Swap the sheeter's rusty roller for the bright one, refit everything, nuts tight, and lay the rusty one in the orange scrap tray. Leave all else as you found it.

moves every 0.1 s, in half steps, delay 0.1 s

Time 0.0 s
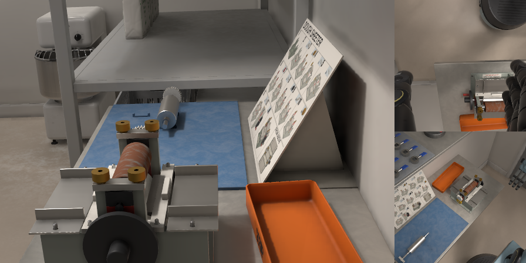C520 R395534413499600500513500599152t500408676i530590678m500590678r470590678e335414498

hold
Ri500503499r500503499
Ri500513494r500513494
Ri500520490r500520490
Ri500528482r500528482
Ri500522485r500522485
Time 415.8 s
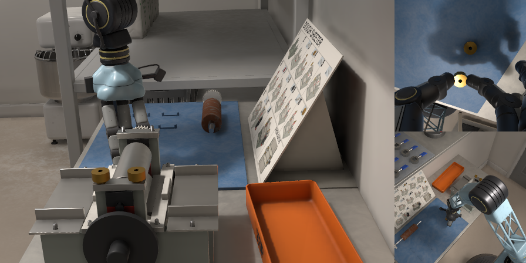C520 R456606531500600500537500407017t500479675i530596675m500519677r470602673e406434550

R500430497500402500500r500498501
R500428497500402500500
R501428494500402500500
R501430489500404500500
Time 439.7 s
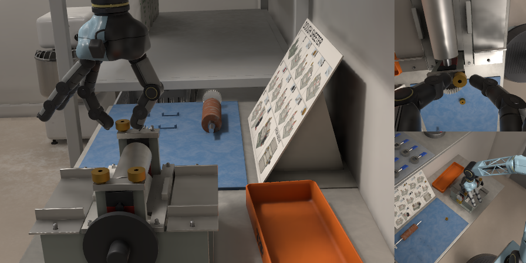C520 R464576480500600500402500518027t500474676i530625657m500524678r470624657e373435479

Rt500505500m500496500
Rt500499500m500496500
Rt500502499m500498499
Rt500509496i500495504m500487495r500496504
Rt500517493i500493506m500478490r500493506
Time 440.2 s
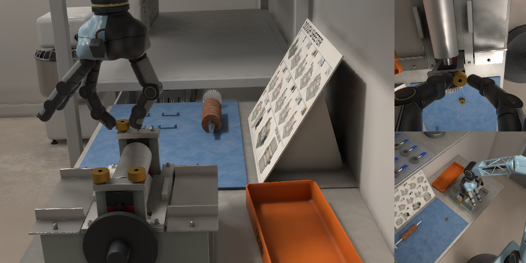C520 R464576481500600500402500519022t500476676i530625657m500521678r470624657e373435479

Rt500520492i500493506m500473488
R500498500500504500500i500492506m500474489r500492506
R500498500501536502500t500518493i500492506r500492506
R498498501501572502500i500492506r500492506
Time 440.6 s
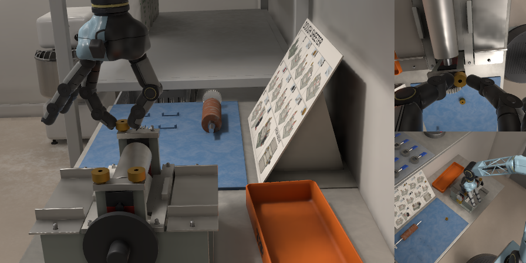C520 R464576480500600500402500520018t500478675i530617663m500520677r470617663e373435479

R500498503500592500500i500492505r500492505
R498498501500598500500i500492505r500492505
R500500500500598500500i500492505r500492505
R500500500500598500500i500492505r500492505
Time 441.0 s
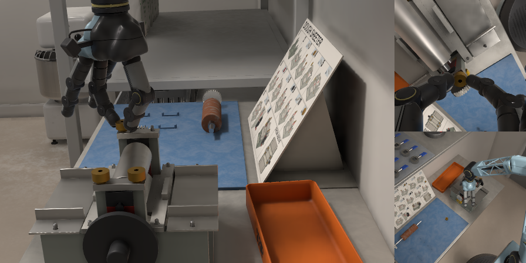C520 R464576481500600500431500572017t500479675i530607670m500519677r470607670e376432486

R500498500500598500500i500492504r500493504
R500500500501598502500i500496502
R500500500501598502500i500497501
R501500502500596500500i500497501r500498501
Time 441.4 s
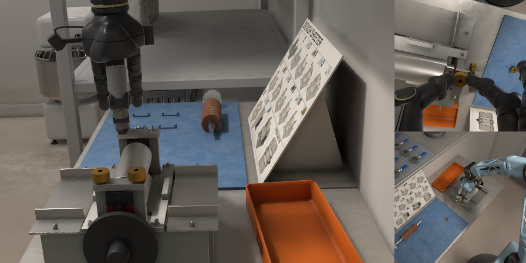C520 R464576481500600500496500600017t500479675i530598675m500520677r470599675e379429495

R501500502500596500500
R500500500500598500500
R502500499501598502500
R500500500501598502500
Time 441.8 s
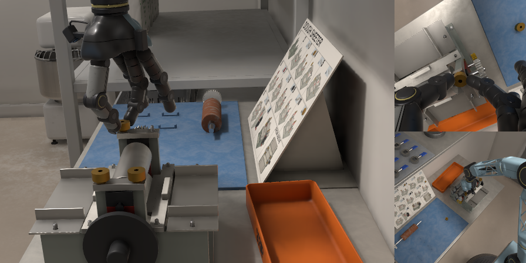C520 R464576481500600500563500578017t500479675i530595676m500520677r470598675e383427503

R500500500500598500500
R500500500500596500500
R500500500500596500500
R500500500501598502500e514500527
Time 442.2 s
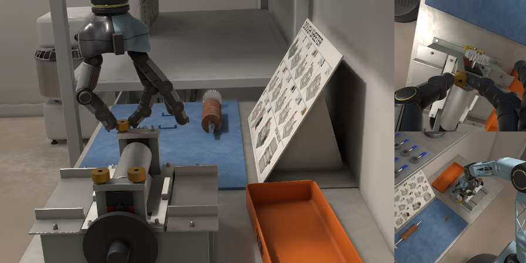C520 R464576481500600500599500517017t500479675i530595676m500520677r470598675e386426511

R500500500501598502500
R500500500500598500500
R500500500500596500500
R500500500500596500500
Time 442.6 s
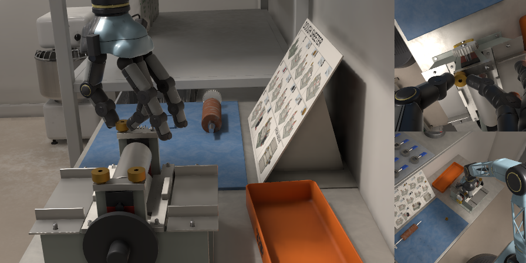C520 R464576481500600500585500447017t500479675i530595676m500520677r470598675e389426517

R500500500501598502500
R500500500501598502500
R500502500501598502500
R498500501500596500500
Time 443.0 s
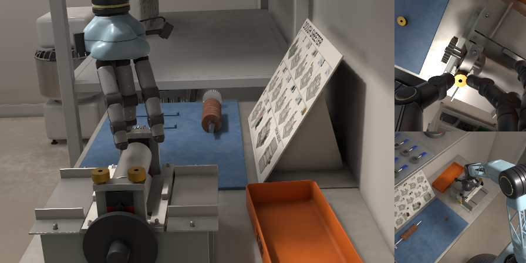C520 R464576480500600501529501404017t500479675i530595676m500520677r470598675e393427525

R498500501498596501500
R498502501501598502500
R498502501501598502500
R498502501500598500500
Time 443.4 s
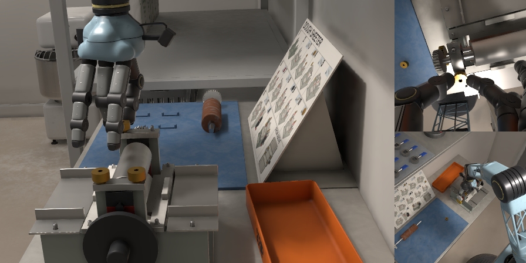C520 R464576480500600500459500409017t500479675i530595676m500520677r470598675e397428532

R498502501500598500500
R498502501501596502500
R500502503501596502500
R500502503501598502500
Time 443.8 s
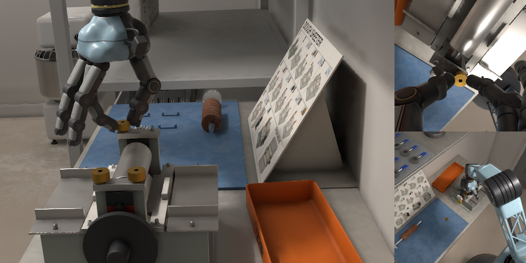C520 R464576480500600500409501458017t500479675i530595676m500519677r470598675e401430540

R500502503501598502500
R498502501501596502500
R500502503501596502500
R500502503501588502500t500511496i500499500m500481493
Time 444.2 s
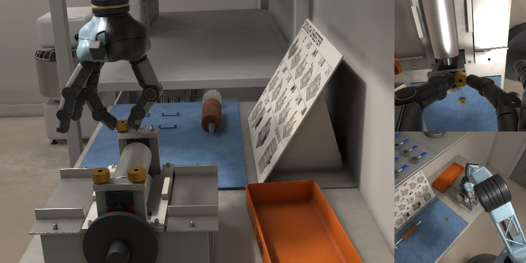C520 R464576480500600500404500529017t500479675i530595676m500519677r470598675e406434549

R500502503498554501500t500503499i500499500m500495498
Rt500499500i500501500m500501500
R500502503500502500500i500501500
R500504500m500501500
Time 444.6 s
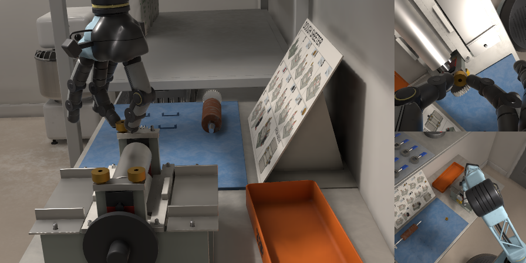C520 R464576480500600500425500566019t500477675i530595676m500520677r470598675e409437555

Rt500500499m500501500
Rt500497500m500503500
Rm500504500
Rt500497500m500502500
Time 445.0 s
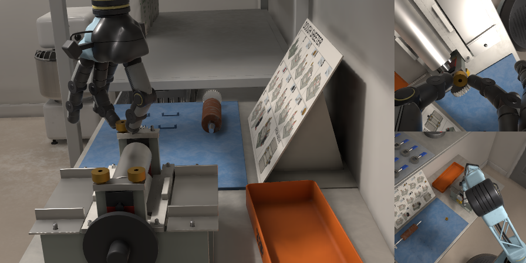C520 R464576480500600500424500566022t500476675i530596676m500522677r470598675e409437555

Ri500503498m500501500r500503498
Rt500498500i500516491m500501500r500515491
Ri500517491m500502501r500520487
Rt500498501i500516490r500519487
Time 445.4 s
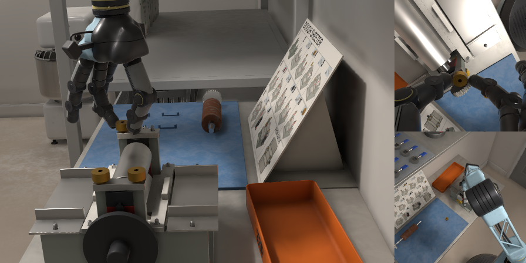C520 R464576480500600500424500565027t500473675i530599674m500524677r470601673e409437555

Ri500515489r500514490
Ri500512491r500509493
R500500500500490500500
R500498500500456500500i500504496r500502498
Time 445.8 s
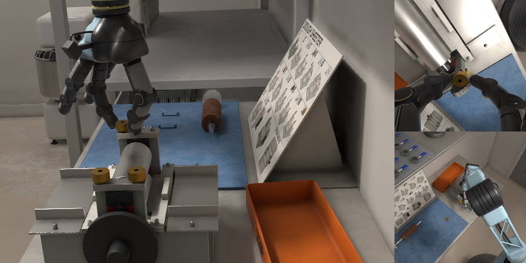C520 R464576480500600500424500565031t500472676i530620661m500526678r470622659e409437554

R500498500500422500500r500501499
R499498498500404500500i500503497
R500500500499402498500
R500500500499402498500i500505496
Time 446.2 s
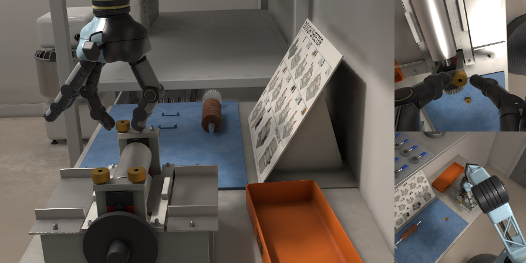C520 R464576480500600500403500523031t500471676i530620661m500526678r470624657e406434549

R500498500499402498500i500505496
R499498498500404500500
R500498500500404500500i500501499
R500500500500404500500i500501499
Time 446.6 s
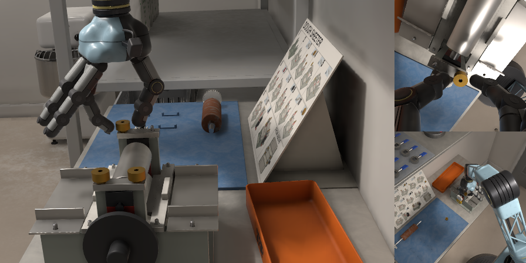C520 R464576481500600500412500453031t500471676i530624657m500526678r470624657e401430540

R500500500499402498500
R500498500499402498500
R497498500500404500500
R497500500500404500500
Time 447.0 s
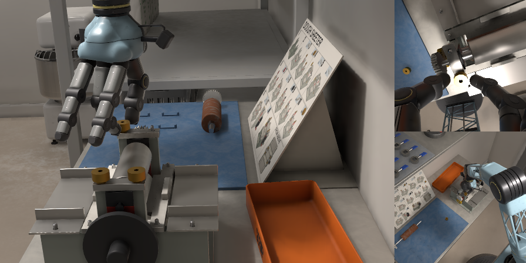C520 R464576481500600499465499406031t500471676i530623658m500526678r470624657e397428533

R500500500500404500500
R500498500500402500500
R500498500500402500500
R499500498500404500500
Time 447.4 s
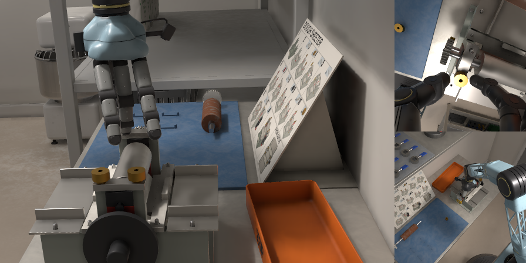C520 R464576481500600499536500407031t500471676i530623658m500526678r470624657e393427525

R499500498502404499500
R500500500502404499500
R500500500500402500500
R500500500500402500500
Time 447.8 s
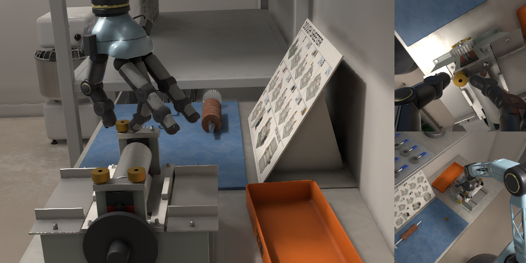C520 R464576481500600500588500453031t500471676i530623658m500526678r470624657e390426517

R500500500500404500500
R499500498500404500500
R499500498499402498500
R500500500499402498500
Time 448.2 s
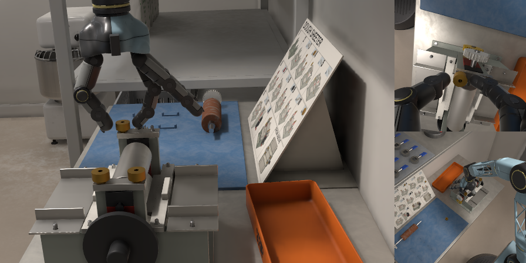C520 R464576481500600500597500523031t500471676i530623658m500526678r470624657e386426510

R500498500500404500500e481506457
R500500500500404500500
R499500498500404500500
R500500500500404500500
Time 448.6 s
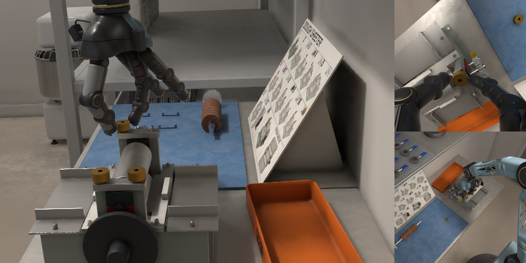C520 R464576480500600500558500582031t500471676i530623658m500526678r470624657e382427502

R500498500500402500500
R500500500500402500500
R500500500500404500500
R500500500500404500500
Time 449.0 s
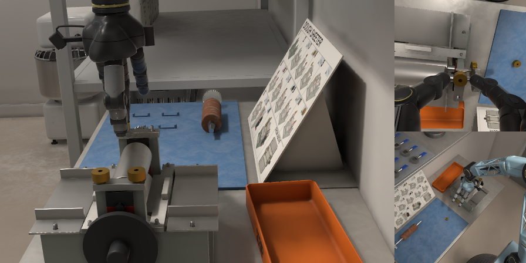C520 R464576481500600500489500599031t500471676i530623658m500526678r470624657e379429494

R500500500500402500500
R499500498500402500500
R499500498500404500500
R500500500502404499500
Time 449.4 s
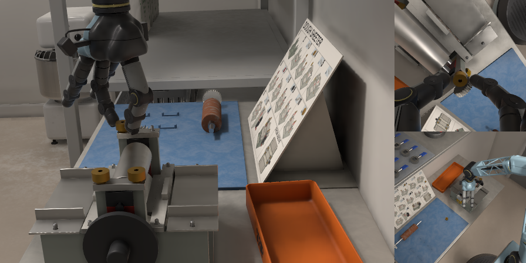C520 R464576480499600500426500568031t500471676i530623658m500526678r470624657e375432485

R500500500502418499500t500503500i500501499m500497500
R500500500499454498500t500505500m500495500
Rt500505500m500495500
R500500503500500500500t500505500i500502498m500495500
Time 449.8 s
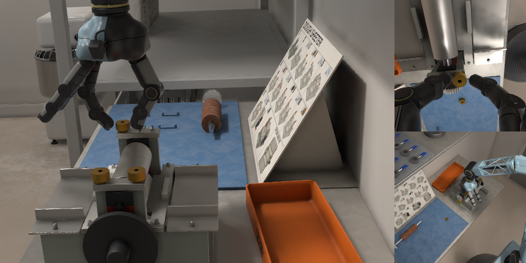C520 R464576480500600500402500518027t500473676i530623659m500524678r470624657e372436478

Rt500505500m500495500
Rt500501500m500495500
Rt500504499i500502498m500494498
Rt500514495i500499500m500479491r500495504
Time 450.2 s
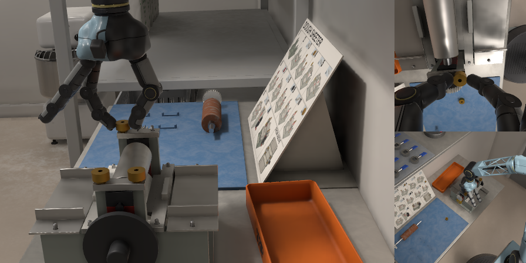C520 R464576481500600500402500518020t500476676i530622659m500520679r470624657e372436478

Rt500524489i500496503m500465481r500493506
Rt500528486i500493506m500460477r500493506
R500500500500516500500t500528486i500494505m500460477r500492506
R500498500500552500500t500528487i500495503m500460478r500492506
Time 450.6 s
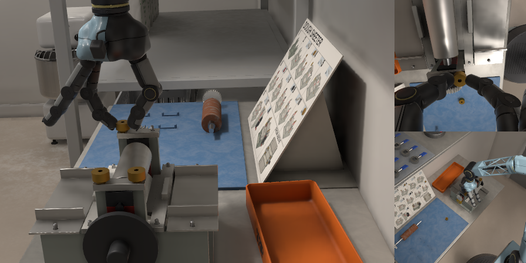C520 R464577481500600500402500518016t500478675i530615665m500518677r470619662e372436478

R500498500500584500500i500495503r500492506
R500498500500598500500t500527488i500497502r500492505
R500498500500598500500r500492505
R500498500500598500500i500503498r500493504
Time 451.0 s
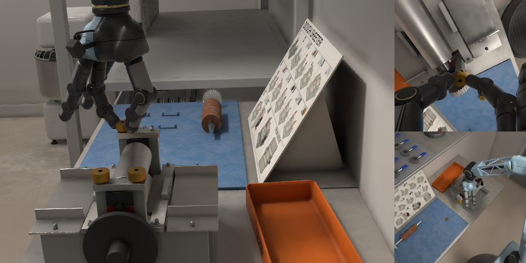C520 R464577481500600500424500565016t500479675i530605672m500518677r470610669e375433485

R500498500500598500500r500492504
R500500500500598500500
R500500500500598500500r500494503
R500498500501598502500r500494503
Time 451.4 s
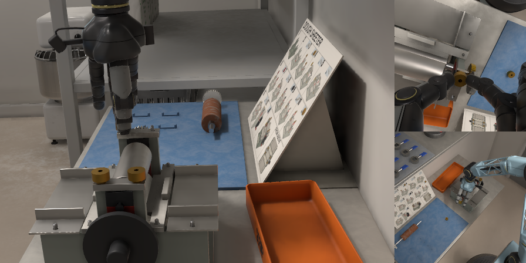C520 R464577481500600500486500599016t500479675i530605672m500519678r470600674e379429494

R500498500501598502500
R500500500500598500500
R500500500500598500500
R500500500500598500500
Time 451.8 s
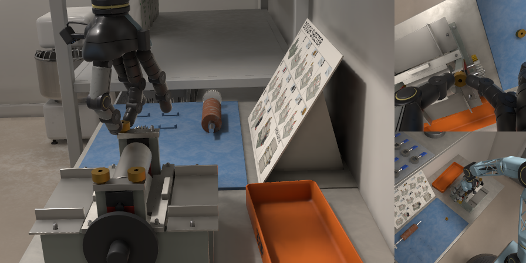C520 R464577481500600500555500584016t500479675i530605673m500519678r470595676e382427502

R500500500500598500500
R500500500500596500500
R500500500501596502500
R500500500501598502500
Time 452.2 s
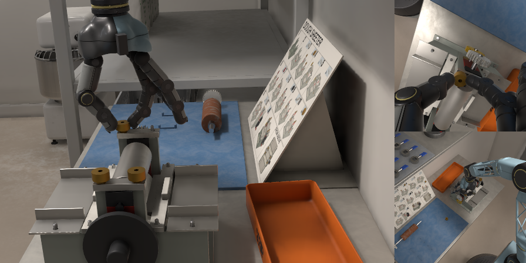C520 R464577481501600500596499526016t500479675i530605673m500519678r470595676e386426509

R500500500501598502500
R500500500500598500500
R500500500498598501500
R498500501501598502500
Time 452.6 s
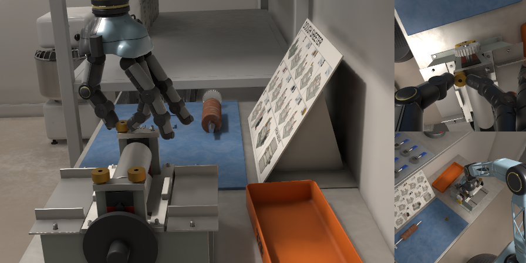C520 R464577480500600500590500456016t500479675i530605673m500519678r470595676e389426517

R500500500501598502500
R498500501501598502500
R498500501500598500500
R498500501500598500500
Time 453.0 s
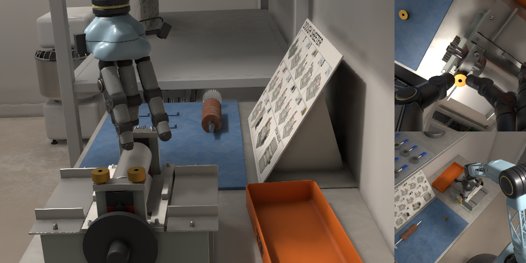C520 R464576480500600500538500407016t500479675i530605673m500519678r470595676e393427524

R498500501501596502500
R500500503501596502500
R500500503501598502500
R500502503500598500500
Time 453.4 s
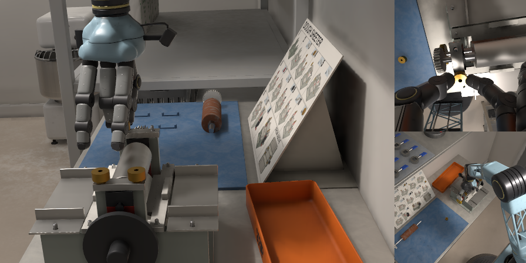C520 R464576480500600500468500405016t500479675i530605673m500519678r470595676e397428532

R500502503500598500500
R500500503501598502500
R500502503501598502500
R500502503501596502500
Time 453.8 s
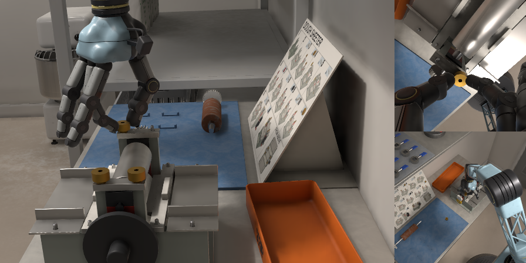C520 R464576480500600500413500451016t500479675i530605673m500519678r470595676e401430540

R500502503500568500500
R500502503500530500500
hold
hold
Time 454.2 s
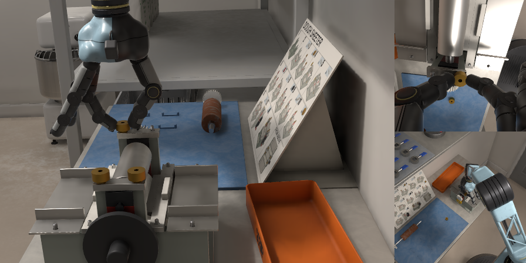C520 R464576480500600500400500498016t500479675i530605673m500519678r470595676e404432546

R500502503501540502500
R500502503501578502500
R500502503500566500500
hold
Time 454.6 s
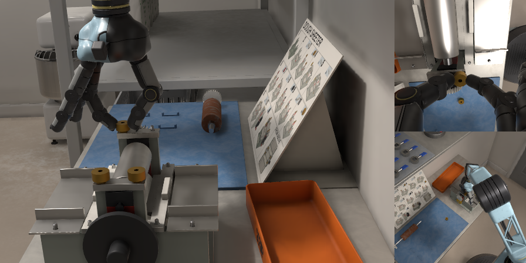C520 R464576480500600500403500525016t500479675i530605673m500519678r470595676e406434550

hold
hold
Rt500517493i500502499m500474488
Rt500503499i500501500m500495499
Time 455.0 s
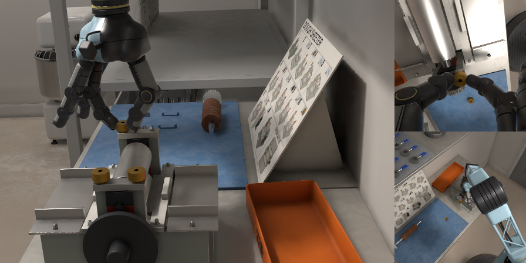C520 R464576480500600500407500536016t500479675i530605673m500519678r470595676e407435551

Rt500499500m500500501
Rm500501500
R501502502t500499500
Rm500500499
Rt500496499i500502499m500503499r500502499
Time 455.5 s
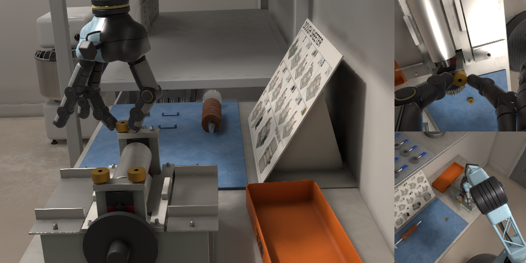C520 R464576480500600500407500536021t500476676i530604673m500521678r470595676e407435551

Rt500494500i500509494m500506500r500515492
Rt500494500i500510493m500507500r500519489
Rt500497500i500515489m500504500r500519489
Rt500499500m500501500r500516489
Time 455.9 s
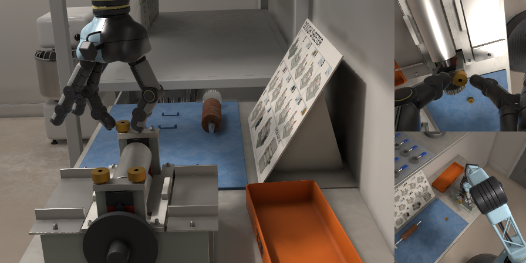C520 R464576481500600500407500536032t500471675i530611668m500527678r470609669e407435551

Ri500507494m500499500r500512491
Ri500505496
Ri500505496r500504496
Ri500505496
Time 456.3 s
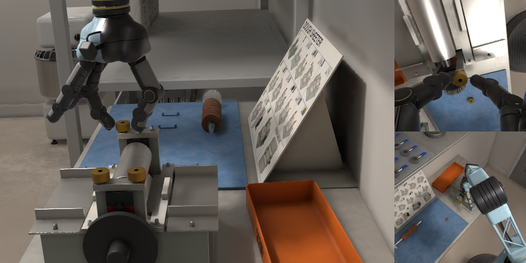C520 R464576480500600500407500536032t500471675i530618663m500527678r470622659e407435551

R500496500i500505496r500503497
R500486500i500504496r500505496
R500472503500496500500t500499500m500501500
R500456510500486500500i500503497
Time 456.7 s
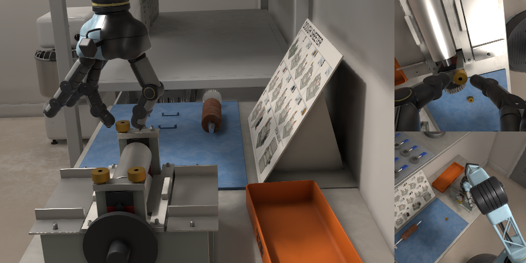C520 R464575481500600500407500536032t500471675i530622660m500527678r470623659e406434551

R501452527500472500500i500505496r500501499
R505458557500456500500i500503497m500501500
R509472588500442500500i500503497
R514486610498430501500
